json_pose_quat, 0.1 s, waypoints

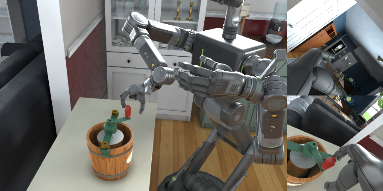R 440 -87 304, 8 -11 -99, 52 -84 14, 66, tips 15 5 124, 23 83 126, 6 89 125, -10 41 66, -22 39 60. L 504 304 679, 25 -96 16, -96 -27 -11, 96, tips 15 12 123, 21 -106 124, 4 -106 125, -13 -107 122, -28 -104 102. Base. Camera 990 786 964, -49 -71 -50, -83 55 4
{"right": {"position": [0.440, -0.087, 0.304], "rotation": [0.065, 0.959, 0.274, 0.021], "gripper": 0.066, "thumb": [0.015, 0.005, 0.124], "index": [0.023, 0.083, 0.126], "middle": [0.006, 0.089, 0.125], "ring": [-0.010, 0.041, 0.066], "little": [-0.022, 0.039, 0.060]}, "left": {"position": [0.504, 0.304, 0.679], "rotation": [0.432, 0.490, -0.423, 0.627], "gripper": 0.096, "thumb": [0.015, 0.012, 0.123], "index": [0.021, -0.106, 0.124], "middle": [0.004, -0.106, 0.125], "ring": [-0.013, -0.107, 0.122], "little": [-0.028, -0.104, 0.102]}, "base": [0.000, 0.000, 0.000]}

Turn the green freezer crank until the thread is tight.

{"right": {"position": [0.440, -0.096, 0.336], "rotation": [0.062, 0.959, 0.275, 0.021], "gripper": 0.078, "thumb": [0.015, 0.000, 0.125], "index": [0.023, 0.092, 0.126], "middle": [0.006, 0.094, 0.125]}, "left": {"position": [0.504, 0.303, 0.679], "rotation": [0.431, 0.491, -0.423, 0.628]}, "base": [0.000, 0.001, 0.000]}
